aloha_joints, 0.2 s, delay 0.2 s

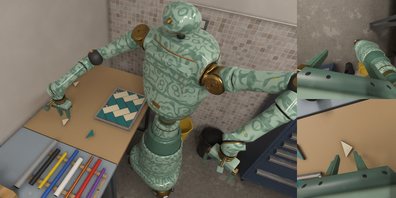R joints 52 41 -55 61 91 -96 16, 521 -380 856, -1 2 -100, 45 -89 -2, 42. L joints 1 126 -46 138 93 -37 46, 212 441 997, 0 0 -100, -1 -100 0, 110. Torso joints 407. Base. Camera 771 495 1808, -54 -48 -69, -72 69 8
[0.025, 2.193, -0.807, 2.402, 1.615, -0.648, 0.799, 1.00, 0.910, 0.709, -0.964, 1.072, 1.589, -1.669, 0.278, 0.39, 0.407, 0.000, 0.000, 0.000]

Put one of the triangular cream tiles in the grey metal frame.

[0.025, 2.192, -0.806, 2.401, 1.616, -0.648, 0.798, 1.00, 0.923, 0.670, -0.966, 0.992, 1.547, -1.631, 0.198, 0.39, 0.407, 0.000, 0.000, 0.001]
